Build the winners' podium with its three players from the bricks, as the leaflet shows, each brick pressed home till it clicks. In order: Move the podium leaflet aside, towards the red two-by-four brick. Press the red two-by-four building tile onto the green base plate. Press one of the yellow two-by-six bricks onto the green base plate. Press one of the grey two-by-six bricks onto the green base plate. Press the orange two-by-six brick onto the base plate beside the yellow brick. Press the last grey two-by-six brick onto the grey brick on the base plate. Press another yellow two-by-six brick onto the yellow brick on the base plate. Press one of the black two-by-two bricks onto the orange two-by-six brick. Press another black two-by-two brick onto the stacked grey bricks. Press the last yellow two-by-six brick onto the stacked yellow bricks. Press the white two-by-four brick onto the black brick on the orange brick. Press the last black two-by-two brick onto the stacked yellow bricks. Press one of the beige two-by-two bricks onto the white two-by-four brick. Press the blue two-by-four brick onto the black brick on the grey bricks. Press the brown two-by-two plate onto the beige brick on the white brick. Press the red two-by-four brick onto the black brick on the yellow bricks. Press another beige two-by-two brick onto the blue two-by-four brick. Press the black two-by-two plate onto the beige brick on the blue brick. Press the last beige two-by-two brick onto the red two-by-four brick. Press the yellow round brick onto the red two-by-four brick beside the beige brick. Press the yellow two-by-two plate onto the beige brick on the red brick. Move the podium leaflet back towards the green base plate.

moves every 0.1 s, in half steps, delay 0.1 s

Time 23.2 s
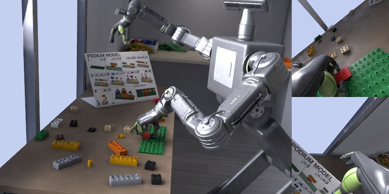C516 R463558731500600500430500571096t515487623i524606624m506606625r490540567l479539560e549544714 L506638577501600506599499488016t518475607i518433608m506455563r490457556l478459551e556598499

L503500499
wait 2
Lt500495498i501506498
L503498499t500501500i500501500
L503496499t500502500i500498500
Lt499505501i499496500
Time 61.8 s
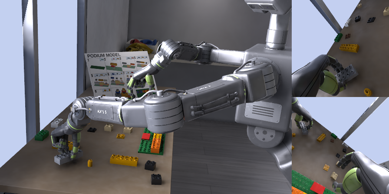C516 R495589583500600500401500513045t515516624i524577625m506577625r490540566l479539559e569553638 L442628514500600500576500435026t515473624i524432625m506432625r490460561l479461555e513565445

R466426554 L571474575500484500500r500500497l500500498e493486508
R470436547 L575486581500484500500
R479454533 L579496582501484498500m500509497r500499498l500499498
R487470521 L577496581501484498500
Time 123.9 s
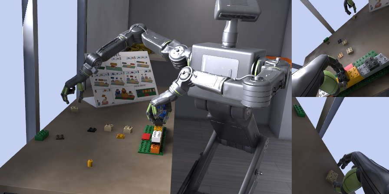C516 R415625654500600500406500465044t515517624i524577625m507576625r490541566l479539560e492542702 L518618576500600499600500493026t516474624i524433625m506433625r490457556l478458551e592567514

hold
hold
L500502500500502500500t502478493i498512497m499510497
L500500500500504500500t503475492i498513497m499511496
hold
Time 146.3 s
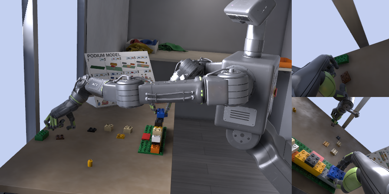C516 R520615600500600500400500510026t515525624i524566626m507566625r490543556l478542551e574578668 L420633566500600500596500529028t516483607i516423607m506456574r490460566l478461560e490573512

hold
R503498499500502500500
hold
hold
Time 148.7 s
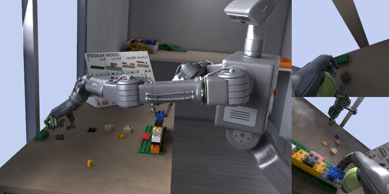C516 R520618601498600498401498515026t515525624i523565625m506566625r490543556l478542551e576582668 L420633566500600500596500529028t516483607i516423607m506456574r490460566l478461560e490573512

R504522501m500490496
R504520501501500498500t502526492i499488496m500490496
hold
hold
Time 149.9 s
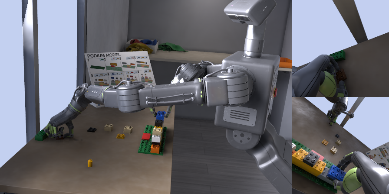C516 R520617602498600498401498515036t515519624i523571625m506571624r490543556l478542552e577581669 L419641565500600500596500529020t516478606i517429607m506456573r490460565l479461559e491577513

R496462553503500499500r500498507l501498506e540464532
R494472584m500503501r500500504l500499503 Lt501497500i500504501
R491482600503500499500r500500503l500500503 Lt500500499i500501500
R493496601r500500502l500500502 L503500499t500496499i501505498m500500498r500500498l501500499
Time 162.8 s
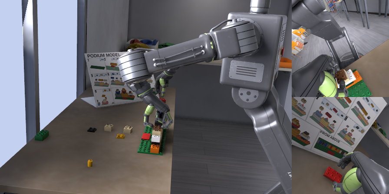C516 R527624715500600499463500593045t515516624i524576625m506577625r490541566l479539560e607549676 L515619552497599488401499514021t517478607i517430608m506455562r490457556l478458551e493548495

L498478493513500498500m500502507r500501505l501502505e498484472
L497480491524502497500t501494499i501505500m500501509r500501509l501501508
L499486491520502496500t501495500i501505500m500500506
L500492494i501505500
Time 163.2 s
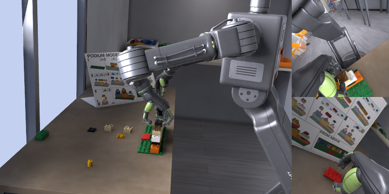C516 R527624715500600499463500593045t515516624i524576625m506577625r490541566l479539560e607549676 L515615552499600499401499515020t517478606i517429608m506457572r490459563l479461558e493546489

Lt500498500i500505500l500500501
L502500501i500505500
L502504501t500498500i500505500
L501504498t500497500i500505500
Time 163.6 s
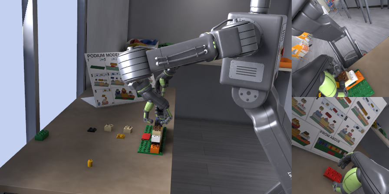C516 R527624715500600499463500593045t515516624i524576625m506577625r490541566l479539560e607549676 L515615552500600500401500515014t517474607i517435608m506457574r490459566l479461560e493546489

L501502496t500496500i500505500
L501502496t500496500i500505500
L501504496t501496500i501505500
L501504498i501505500
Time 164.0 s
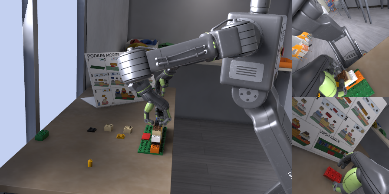C516 R527624715500600499463500593045t515516624i524577625m506577625r490541566l479539560e607549676 L515616552500600500401500515007t517470607i518440608m506457574r490459566l479461560e493547489

L501506498t500497500i501505500
L501508498t500496500i501505500
L499512497i500505500
L496516499t500496500
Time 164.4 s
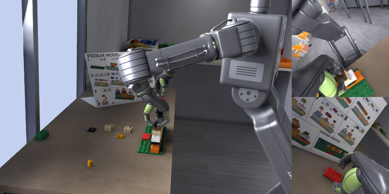C516 R527624715500600499463500593045t515516624i524577625m506577625r490541566l479539560e607549676 L515617552500600500401500515000t518466607i519446608m506457574r490459566l479461560e493547489

L496520499t500497500i500502500
L496522499t500497501
Lt500498501
L497518495t500498502
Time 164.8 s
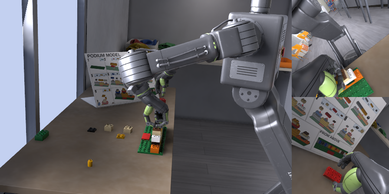C516 R527624715500600499463500593045t515516624i524576625m506577625r490541566l479539560e607549676 L514619552500600500401500515000t518462605i520449605m506457574r490459566l479461560e494548490

hold
hold
R498514499t500501500m500499500 L502500494t500506502i498490503
R497530501t500505500i500498500m500497499r500500499l500500499 L504480495500498500500t500508503i498488503
R500534500t500500501i500501500m500499500r500499500l501500500 L499464497500492500500t500508502i498487502
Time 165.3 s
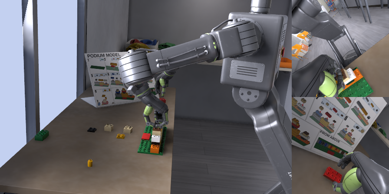C516 R526627715500600499463501593044t515517624i524576625m506576625r490541566l479539560e605551676 L514618552500600500401500515000t518463606i519445607m506457574r490459566l479461560e494548489

R503528499t500505500i500497500m500497500l500500499 L487456502500482500500t500506500i499492500e495476488
R503520497t500499500i500499500m500501500r500500501l501500500 L470464509500466500500t498514500i498486499e497478482
R503510499t500505500i500496500m500495500 L455478515500452500500i499487499e501486477
R501504498t500504500i500496500m500495500 L446490517500444500500t498510501i499491500
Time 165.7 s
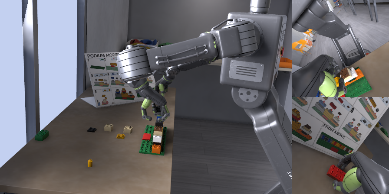C516 R526633716500600499463500593040t515520624i524574625m506574625r490540566l479539559e604553674 L510611554500600499400500496018t517476607i517429608m506457574r490459566l479461560e493544485

Ri500496500 L444500518503442499500t499505500
R501498498t500504500i500496500m500495500 L445504516502442501500
Rt500504500i500496500m500495500 L446506517500442500500
Rt500501500i500496500m500498500 L446506518500442500500
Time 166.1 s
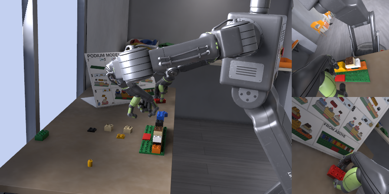C516 R526633716500600500463500593030t515524625i524569625m506569625r490540566l479539559e604554674 L498611558500600500411500455028t515483607i516423608m506457574r490459566l479461560e494544481

Rt500499500i500496500m500501500 L446508517502442501500t501500500e504500487
Rt500506499i500499500m500497499r500500499 L444506518502442501500e504498489
R501494496t501515497i499496499m500493498r500500497l500501498 L444506518502442501500e503498490
R499478489t502522494i499493498m500490497l500500497 L446506517499442502500e502500494
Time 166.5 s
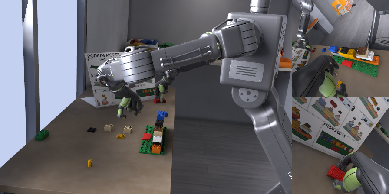C516 R526633716500600500463500593029t515524625i524568625m506568625r490540566l479539559e604554674 L486613562501600500438500421028t516483607i516423608m506457574r490459566l479461560e495544478

R497460478502496501500t502521493i499491497m499490496r500500497 L446506517499442502500e498494499
R489454450502488501500t501521494i499490497m499488496r500500497l500500498 L446506517502442501500
R482462419500482500500r500500497l501501498e510482507 L446506517502442501500
R477470400500478500500r500500497l501501498 L446506517502442501500
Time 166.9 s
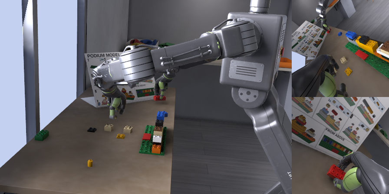C516 R525626708500600500458500591026t516526624i524568625m506567625r490540562l479539556e607550676 L474615566501600500477500403028t516483607i516423608m506457574r490459566l479461560e495543478

R475476395501476498500m500489496r500500497l500501498 L446506518499442502500
R475478393498476499500 L446506518500442500500
R475478393498476499500r500501497l500500498 L446506518500442500500
R479478395500476500500e482504496 L446506518499442502500
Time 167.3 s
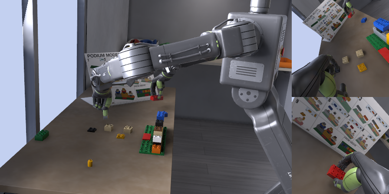C516 R519621686500600500443500582026t516526624i524568625m507567626r490540559l479540554e606550676 L462617570501600500520500402028t516483607i516423608m506457574r490459566l479461560e493542482

R479478395500476500500l500501498e476502497 L448506519499442502500
R481478395498476499500 L448506519502444501500
R484480392498476499500r499501499 L448506517499446502500
R488478393500476500500 L458504514499452502500
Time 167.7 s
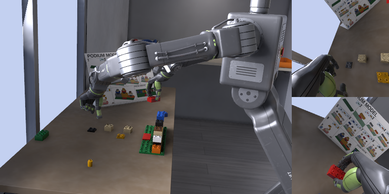C516 R514617663500600500429500571026t516526624i524568625m507567626r490541557l478541552e600552675 L450618574501600501559500419028t516483607i516423608m506457574r490459566l479461560e492543490

R492478393500476500500 L467504511499462502500
R497478392500476500500r500502499e462510486 L474504509500470500500
R499480392498476499500e459506485 L479502506500476500500
R501478393498476499500e457510482 L489498503499486502500
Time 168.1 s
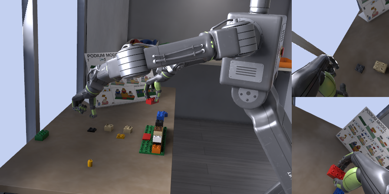C516 R513613641500600501418500557026t516526624i524568625m507567626r490543556l478541551e593554671 L442620576501600500578500437028t516483607i516423608m506457574r490459566l479461560e492545496

R502478394500476500500e454514479 L499498502
R507478393500476500500e453514477 L503498499
R511478394500476500500e450514472
R513478393500476500500e448514467
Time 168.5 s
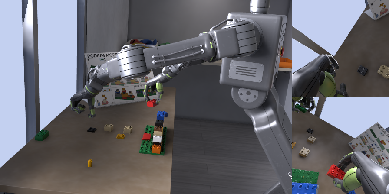C516 R513609618500600500409500541026t516526624i524568625m507567626r490543556l478541551e583557666 L441620577500600500580500441028t516483607i516423608m506457574r490459566l479461560e492545496

R513480393500476500500
R513478395498476499500
R514482395498476499500
R515488400500478500500e445512449
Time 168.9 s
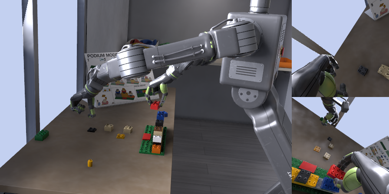C516 R515605595500600500403500524026t516526624i524568625m507567626r490543556l478541551e571561656 L441620577500600500580500441028t516483607i516423608m506457574r490459566l479461560e492545496

R513500412500480500500
R509514438500486500500
R508524463498492499500
R505522483497496501500
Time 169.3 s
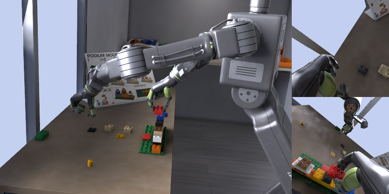C516 R517607578501600501401501512026t516526624i524568625m507567626r490543556l478541551e564564648 L441620576500600500580500440028t516483607i516423608m506457574r490459566l479461560e492545496

R503514497
R502508501
hold
hold
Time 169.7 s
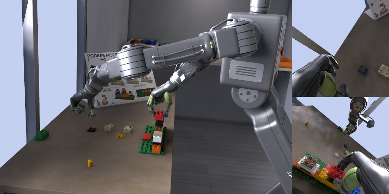C516 R518610577500600500401500511026t516526624i524568625m507567626r490543556l478541551e565566647 L441620577500600500580500440028t516483607i516423608m506457574r490459566l479461560e492545496

hold
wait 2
R503500503 L503498503
L505498504
R503498503
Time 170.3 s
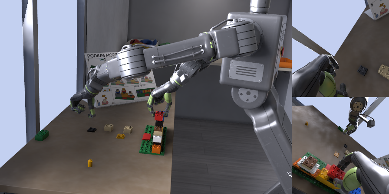C516 R518610577500600500401500511026t516526624i524568625m507567626r490543556l478541551e565566648 L442620577500600500580500440028t516483607i516423608m506457574r490459566l479461560e492545497

hold
hold
R504502499504496501500
R506508500506494502500
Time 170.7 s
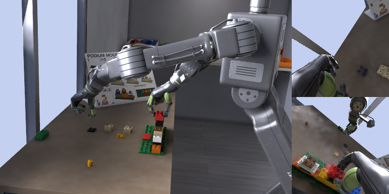C516 R518610577500600501400500510026t516526624i524568625m507567626r490543556l478541551e565566648 L442620577500600500580500440028t516483607i516423608m506457574r490459566l479461560e492545497

R506508500
R504508499 L502496501
R502506501
R502506501
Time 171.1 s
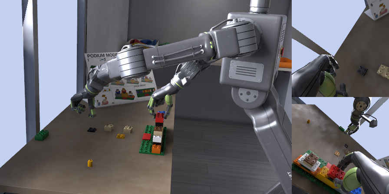C516 R518612577499600502400499508026t516526624i524568625m507567626r490543556l478541551e566566648 L442620577500600500580500441028t516483607i516423608m506457574r490459566l479461560e492545497

hold
hold
R504500499
R504498499
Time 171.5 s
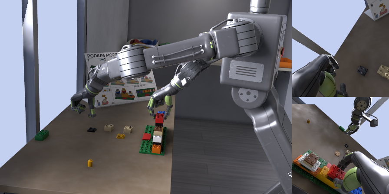C516 R518613577499600502400499508026t516526624i524568625m507567626r490543556l478541551e566567648 L442620577500600500580500440028t516483607i516423608m506457574r490459566l479461560e492545497

hold
R504500499
hold
R504500501
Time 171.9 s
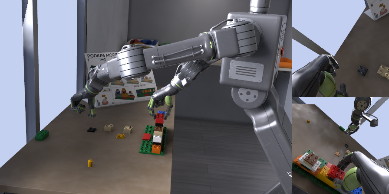C516 R518613577499600502400499508026t515526624i524568625m507567626r490543556l478541551e566567648 L442620577500600500580500440028t516483607i516423608m506457574r490459566l479461560e492545497

hold
R502500501
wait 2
R502504501t501524492i499488497m499486494
R502510501t502525492
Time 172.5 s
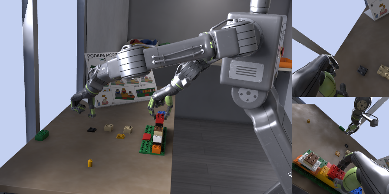C516 R518613577499600502400499508026t515526624i524568625m507567625r490543556l478541551e566567648 L442620577500600500580500440028t516483607i516423608m506457574r490459566l479461560e492545497

R504518501
R504524501t502526492e504504501
R504522501
hold
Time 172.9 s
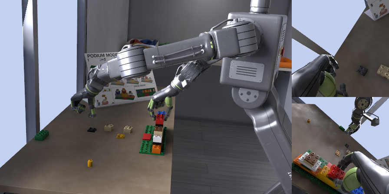C516 R518614577498600502400498508026t515526624i524567625m506566625r490543556l478541551e566567648 L442619577500600500580500440028t516483607i516423608m506457574r490459566l479461560e492545497

hold
R504510501
R504502501t502520494i499491498m500490497
R504500501t500507498i500497499m500496499
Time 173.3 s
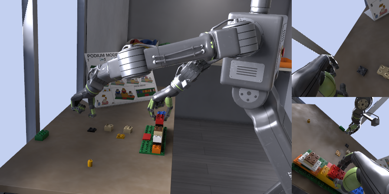C516 R518614577499600502400499508026t515526624i524567625m506567625r490543556l478541551e566567648 L442620577500600500580500440028t516483607i516423608m506457574r490459566l479461560e492546497

R504498501t500499500i500501500m500501500
Rt500497500i500503500m500503500
R504494499t500495500i500505500m500504500
R504476501t500493500i500507500m500507500r500498504l500499502
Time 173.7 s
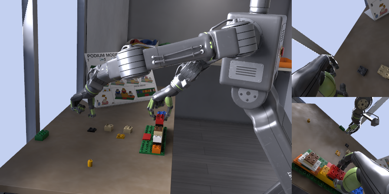C516 R519614577499600502400499508031t515523624i524570625m506569625r490543556l478541551e566567648 L442620577500600500580500440028t516483607i516423608m506457574r490459566l479461560e492545497

R499454504i500507500m500507500r500499504l501497503
R491436520500502500500i500504500r500498507l501498505e488464517
R482436538500504500500l500499503
R471474558500506500500r500500503l500500502
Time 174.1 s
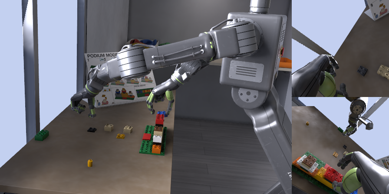C516 R517604580499600502400499509044t515517624i524577625m506577625r490541561l479539555e565561651 L442619577500600500580500441028t516483607i516423608m506457574r490459566l479461560e492545497

R459520571500510500500r500500502l500500502
R447546567498512499500r500500502
R436554551498512499500e509506505
R424554528498510499500l501500502e485508481
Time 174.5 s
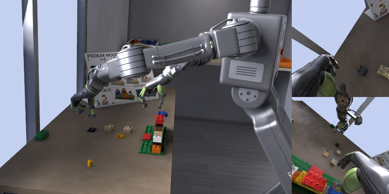C516 R507608594500600501401500517045t515517624i524577625m506577625r490541564l478539558e569560656 L442620577500600500580500440028t516483607i516423608m506457574r490459566l479461560e492545497

R418552507499510502500r500499501e470514463
R426548495499510502500
R442544492499508502500 L503498499
R462534494
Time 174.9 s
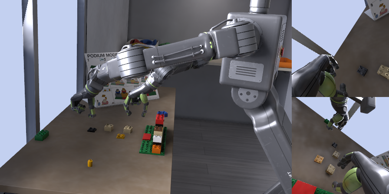C516 R491620596501600501403501524045t515517624i524577625m506577625r490540566l479539559e563564647 L442620577500600500580500440028t516483607i516423608m506457574r490459566l479461560e492545497

R482524496499502502500
R494512498
hold
hold
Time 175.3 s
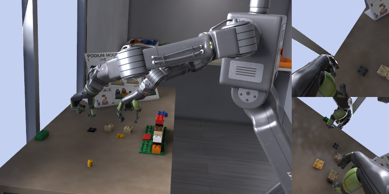C516 R486624595501600500403500525045t515517624i524577625m506577625r490540566l479539559e562565645 L442620577500600500580500440028t516483607i516423608m506457574r490459566l479461560e492545497

hold
hold
R502516501t500501500
R501532503500502500500t500505500i499498500m500498500
R501538503t500501500i499500500m499500500
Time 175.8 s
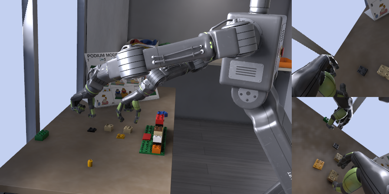C516 R486627595500600500403500525044t515517624i524577625m506577625r490540566l479539559e563567644 L442620577500600500580500440028t516483607i516423608m506457574r490459566l479461560e492545497

R499532502t500505500i500498500m500498500
R502524501t499499500i500499500m500499500
R502512501
hold
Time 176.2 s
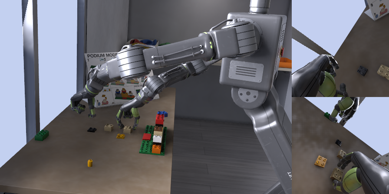C516 R486633596501600500403500526040t515520624i524575625m506575625r490540566l479539559e564569642 L442620577500600500580500440028t516483607i516423608m506457574r490459566l479461560e492545497

Ri500501500
R504498501t500505500i500496500m500495500
hold
R502500501i500496500
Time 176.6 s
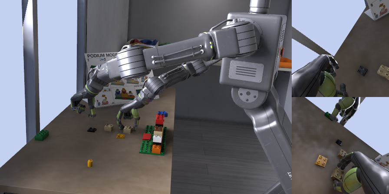C516 R486634596500600500403500526035t515522624i523572625m506571625r490540566l479539559e564569642 L442620577500600500580500440028t516483607i516423608m506457574r490459566l479461560e492545497

R502500501t500504500i500496500m500495500
Rt500504500i500496500e496494501
Rt500504500i500496500m500495500
Rt500501500i500501500m500499500
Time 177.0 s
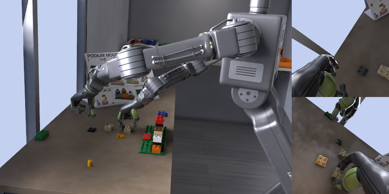C516 R486634596500600500403500526029t515524625i524568625m506568625r490540566l479539559e563569642 L442620577500600500580500440028t516483607i516423608m506457574r490459566l479461560e492545497

Rt501509498i500498500m500497499r500500499l500500499
Rt501517495i499494498m500493497r500500497l500500497
Rt502521494i499491498m500491497
Rt501519494i499491497m499490496r500500497
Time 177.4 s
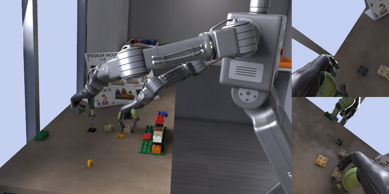C516 R486634596500600500403500526027t515527624i523569625m507568625r490540563l479539557e563569642 L442620577500600500580500440028t516483607i516423608m506457574r490459566l479461560e492545497

Rt501519494i499490497m499489496r500500497l501501497
hold
Ri499490498r500500497
Rr500500497l500500498
